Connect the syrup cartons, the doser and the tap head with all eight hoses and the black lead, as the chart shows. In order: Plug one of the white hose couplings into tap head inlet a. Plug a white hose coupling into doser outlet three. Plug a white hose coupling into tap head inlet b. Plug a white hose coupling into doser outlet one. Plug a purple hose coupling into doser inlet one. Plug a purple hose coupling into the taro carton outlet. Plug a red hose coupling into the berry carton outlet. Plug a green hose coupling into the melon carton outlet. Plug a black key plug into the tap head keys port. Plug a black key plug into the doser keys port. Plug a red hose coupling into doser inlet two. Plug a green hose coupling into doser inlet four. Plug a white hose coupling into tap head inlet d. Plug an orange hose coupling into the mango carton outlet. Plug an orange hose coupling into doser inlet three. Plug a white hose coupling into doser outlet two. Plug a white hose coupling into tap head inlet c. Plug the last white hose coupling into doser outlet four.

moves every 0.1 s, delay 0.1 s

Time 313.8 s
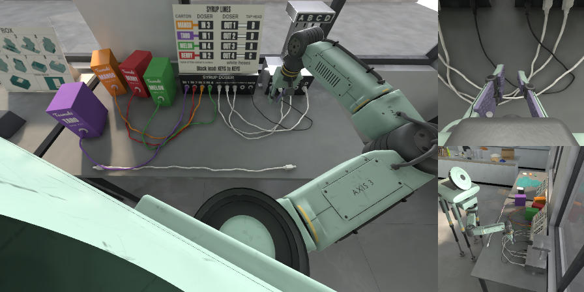C557 R562609383501598522600500497025e590561284 E524557

B511459500
B511461500
B510463500
B509466499
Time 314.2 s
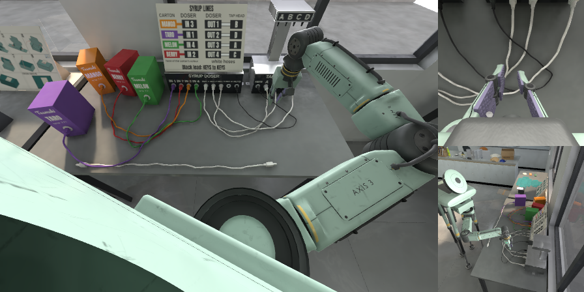C557 R562609383501598522600500497025e588561284 E524557

B508468499
B508470500
B507473500
B507476500
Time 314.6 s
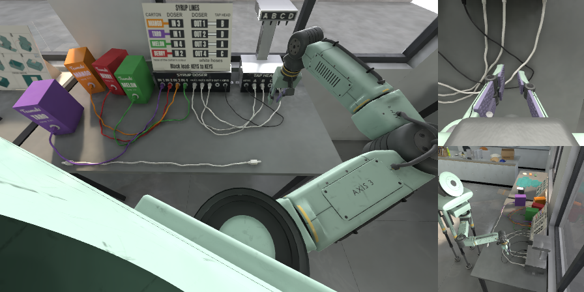C557 R562609383501598522600500497025e588561284 E524557

B506479500
B505483500
B503486500
B502490500
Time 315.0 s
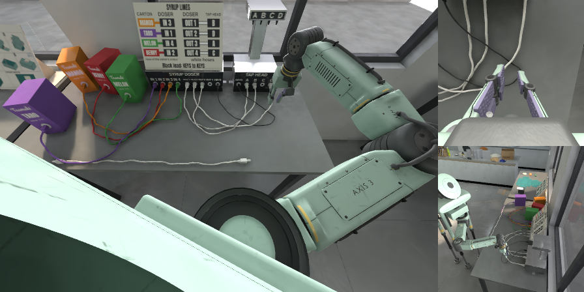C557 R562609383501598522600500497025e588561284 E524557

B502494500
hold
hold
hold
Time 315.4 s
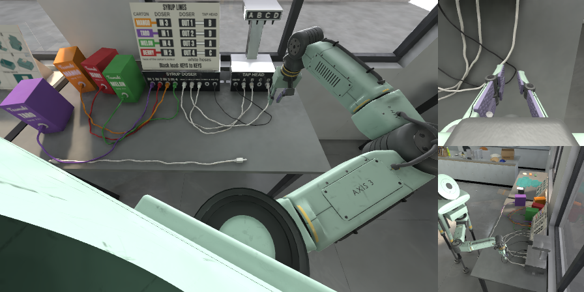C557 R562609383501598522600500497025e588561284 E524557

hold
hold
R497501496500503500500
R493501489500507500500
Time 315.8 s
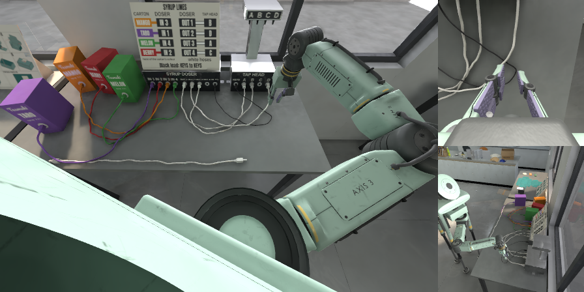C557 R562609383501598522600500497025e588561284 E524557

R486502480500513500500
R480503472500519500500e504492486
R474504464500524500500e504488483
R469506457500526500500e503488484
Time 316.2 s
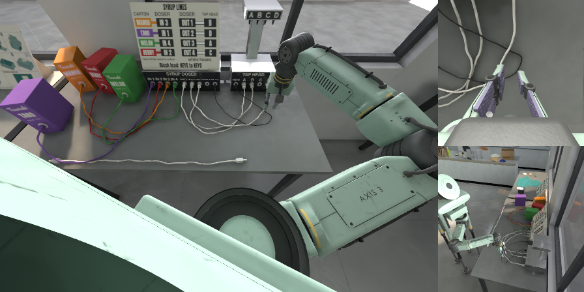C557 R553610370507597521595500469025e590558277 E524557

R467507453499527501500e502488486
R468507453499527501500e500488491
R467507452499528501500e498487495
R467507454499527501500e497488499
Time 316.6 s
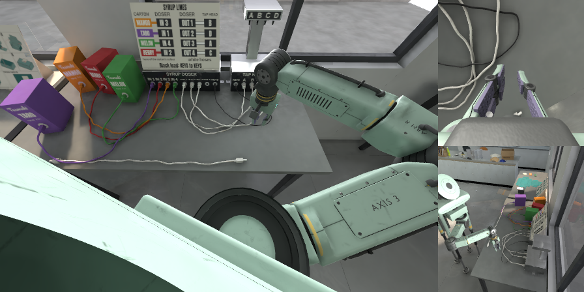C557 R540613352514597518578500437025e590554273 E524557

R467508454499527500500e495488505
R468509455499528500500e494486508
R471509459499528501500e492488511
R475509464499526501500e492490513
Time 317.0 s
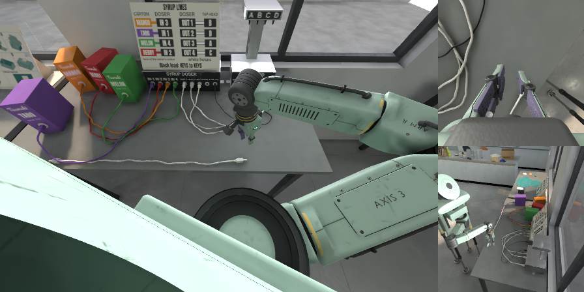C557 R526617332520597511545501411025e588548274 E524557

R480508471499524501500
R484507479499521501500
R489506486499515501500
R494504492499508500500
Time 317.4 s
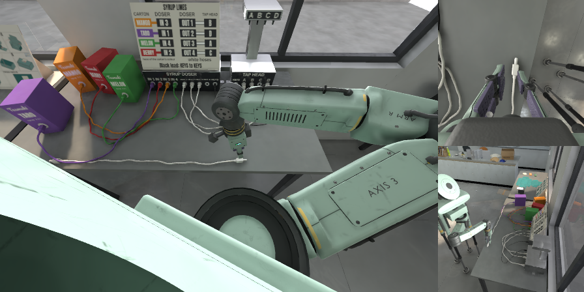C557 R518621320522598503510501401025e585544280 E524557

R497502496500503500500
R499500499500501500500
hold
hold
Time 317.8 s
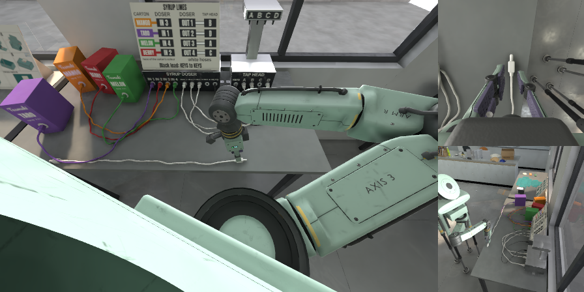C557 R517621319522598502507500400025e584543281 E524557

hold
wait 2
R500505500
R500510500
R500512499
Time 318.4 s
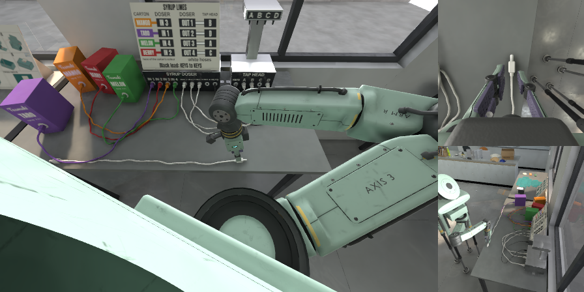C557 R517622319522598502507500400025e584544282 E524557

R500513499
R500512500
R500510501
R500509500
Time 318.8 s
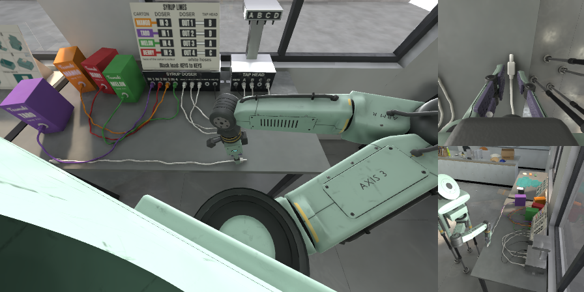C557 R517627319522598502507500400025e584547283 E524557

R500508500
R500506500
R500504500
hold
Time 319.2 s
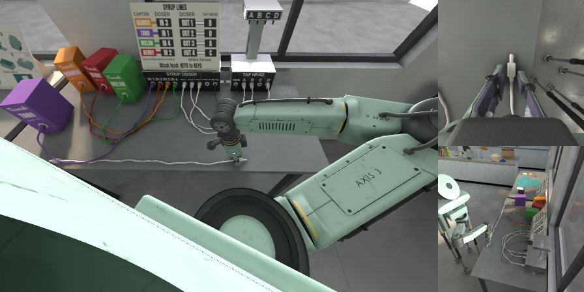C557 R517631319522598502507500400025e584549285 E524557

R500501500
hold
hold
R500500500500500500484
hold
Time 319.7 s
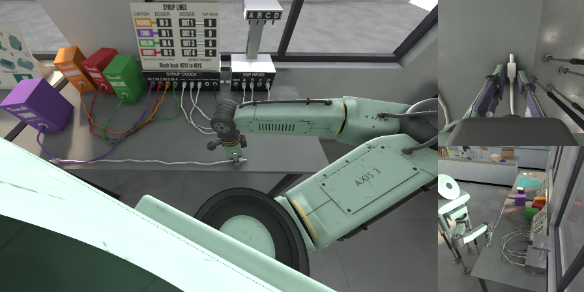C557 R517631319522598502507500400025e584549285 E524557

hold
hold
hold
hold
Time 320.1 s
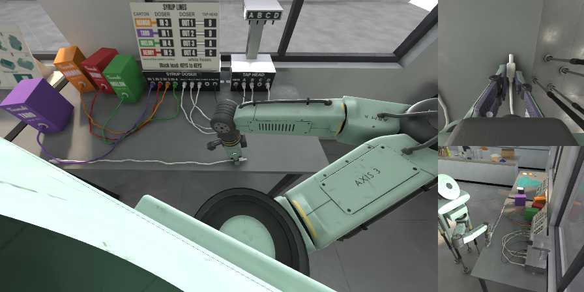C557 R517631319522598502508500400015e584549285 E524557

hold
hold
R500495501e499494498
R501488504
R506480513500499500500
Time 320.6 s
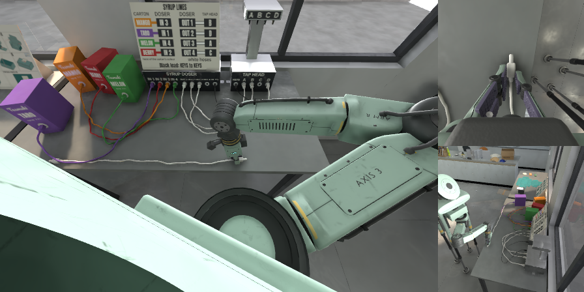C557 R517630320522598502508500400015e584548284 E524557

R510476524500497500500
R514478535500492500500
R518482543500486500500e500501500
R520485548500479500500e501503501
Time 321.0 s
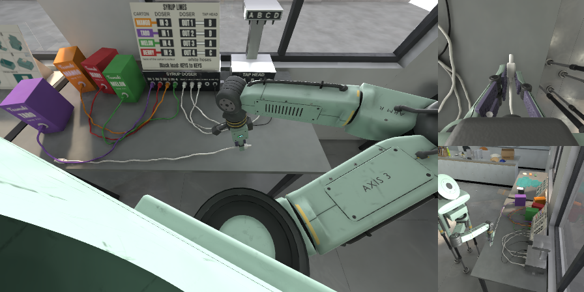C557 R522620332521598504516500401015e585545282 E524557

R520489549501475500500e501506503
R520492549501473499500e501509505
R520494548501472499500e500511507
R520495549501472500500e500512508
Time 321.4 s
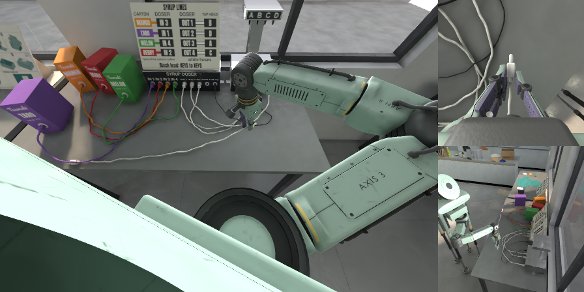C557 R531615353518598511552500414015e585548284 E524557

R521496550501472500500e499513511
R521498550501471499500e497511513
R520499550501471499500e495512516
R520499550501472500500e493514519
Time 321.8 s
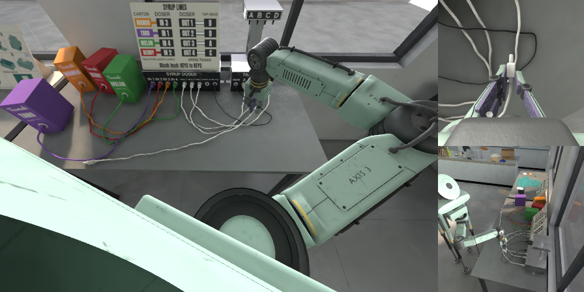C557 R540614375512598517583500444015e584553289 E524557

R520500551502472500500e491514521
R519502550502474499500e488515524
R519503550501476499500e484514526
R517506548501482500500e480512529
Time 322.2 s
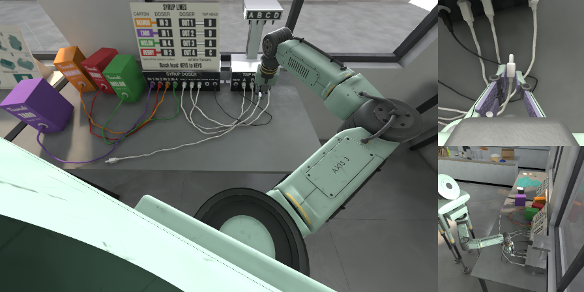C557 R550614397504598520598500482015e580560298 E524557

R514508543502488499500e478510529
R511510536502493499500e479509525
R507511527
R504511518
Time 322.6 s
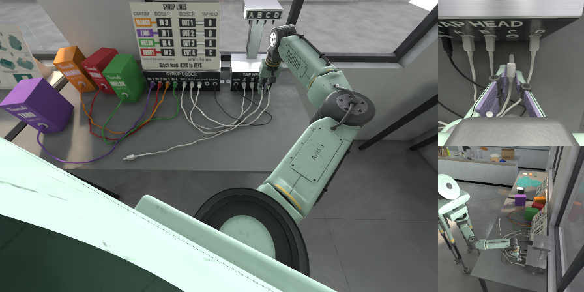C557 R556618414500598521600501498015e570564311 E524557

R501508510
R500504504
hold
hold
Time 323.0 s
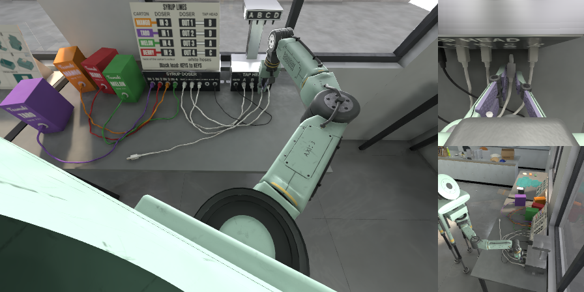C557 R557621418500598522600500498015e566567315 E524557

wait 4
R499500501
R498501504500499500500
R498501505
R500500505
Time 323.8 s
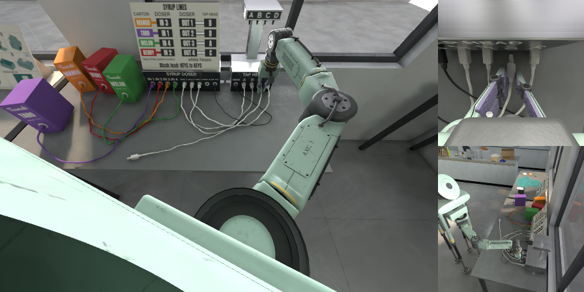C557 R556621419500598522600500498015e566567316 E524557

R500500505
R500500506
R500500506
R501500505
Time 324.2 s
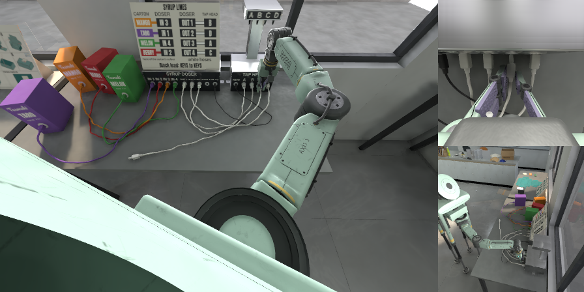C557 R556621422500598522600500498015e562567319 E524557

R500500505
R500499506
R500500507
R500500507
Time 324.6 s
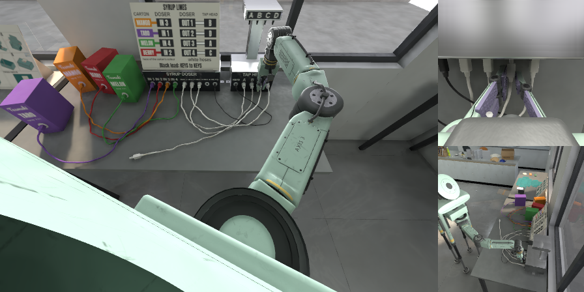C557 R556621424500598521600500499015e560568320 E524557

R499500506502500499500
R499500508
R499500509
R498500511
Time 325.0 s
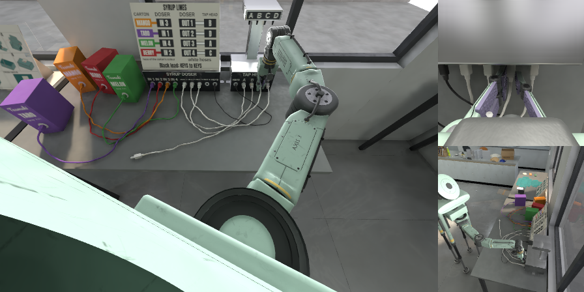C557 R556621425501598521600500498015e558568322 E524557

R498500510
hold
hold
R499500505
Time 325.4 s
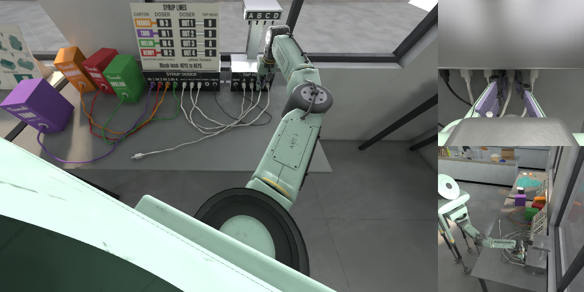C557 R556621426501598521600499498015e556568324 E524557

R500500503502500501500
R500500501
R500500499501500500500
hold
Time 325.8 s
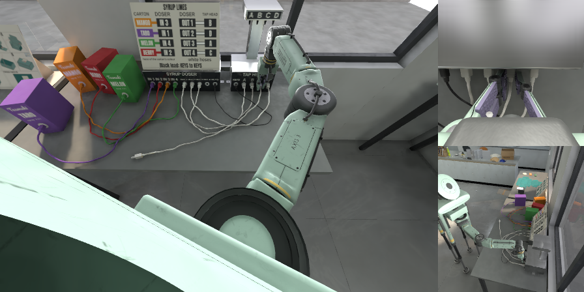C557 R556621426500598522600500498015e558568322 E524557

R499499499
hold
hold
R500500500
hold
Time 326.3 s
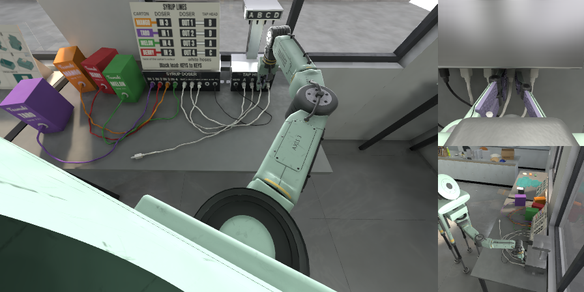C557 R556621426501597522600500498015e558568322 E524557

hold
hold
R500500499500500500510
hold
hold
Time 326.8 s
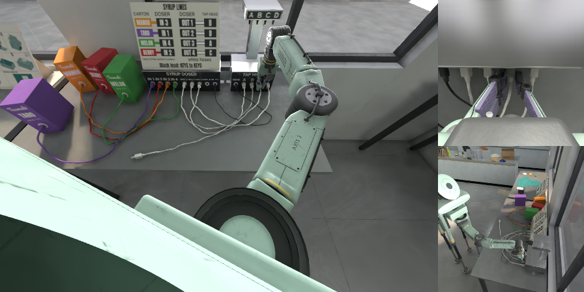C557 R556621425501597522600500499018e558568322 E524557

hold
hold
hold
R500494497
R500487492
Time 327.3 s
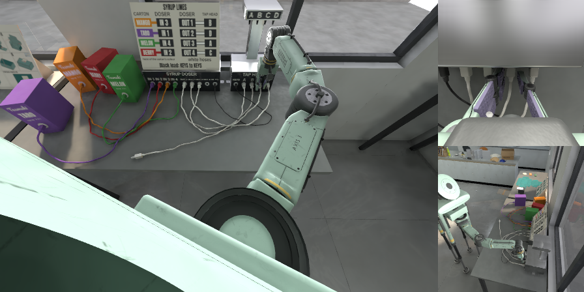C557 R556621425501598522600500499025e558568322 E524557

R500483483
R499483475
R497488473500498500500
R493493473499496501500e521494479
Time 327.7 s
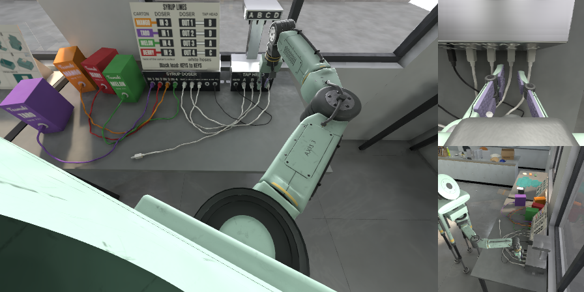C557 R556614417501597523600499499025e566565315 E524557

R482497471499493501500e519496480
R469499467499490500500e517497481
R456500463499485500500e515499482
R450500463499482501500e511499486
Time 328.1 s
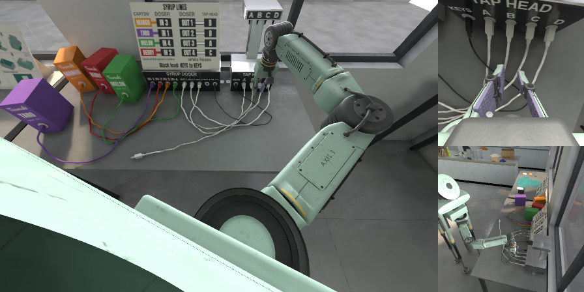C557 R545612403498597522599499511025e575563306 E524557

R447502463499480501500e507500491
R446502464499478500500e504502495
R444501465499477500500e500503501
R444501466499477501500e497504505
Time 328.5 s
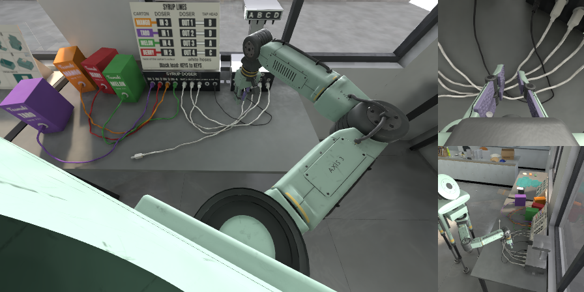C557 R522613387492597521591499542025e579563301 E524557

R443502466499478501500e494501508
R443502466499478501500
R442501466499477501500
R443502467499477500500e483502520
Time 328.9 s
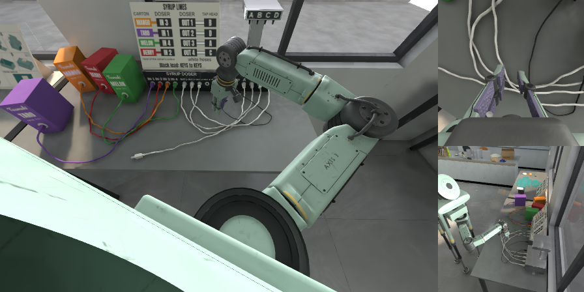C557 R497613372485598517572499569025e576563304 E524557

R443503468499477500500e478498523
R442502467499477500500
R442502467500477501500
R444503468500478501500e468503526
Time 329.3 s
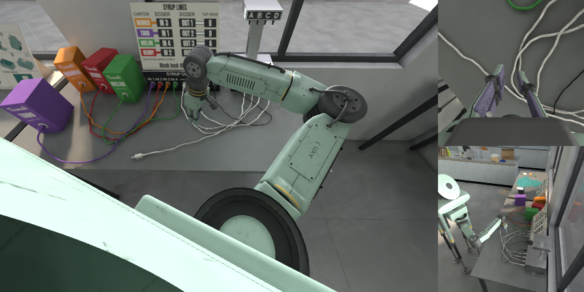C557 R472614358481598510544499590025e567564314 E524557

R443503468499478501500e463501527
R443504467499478500500e459501527
R443505466500477500500e454503526
R445505468500478501500e454502522
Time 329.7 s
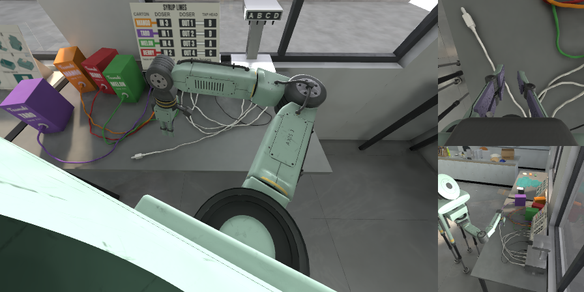C557 R447616343479598503511500599025e551564326 E524557

R449506470500480501500
R455507473500482500500
R465507478500485500500
R474506484500489501500
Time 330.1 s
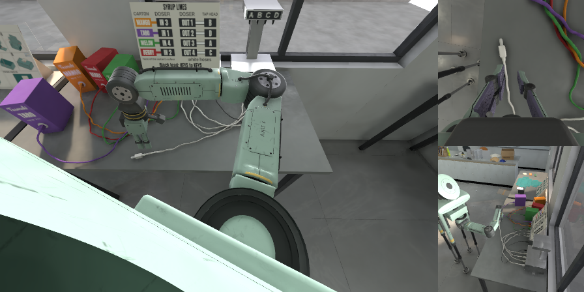C557 R424619330480598496479500598025e526566336 E524557

R482505489499493501500
R489504493500496501500e490501502
R495502497e496497500
hold
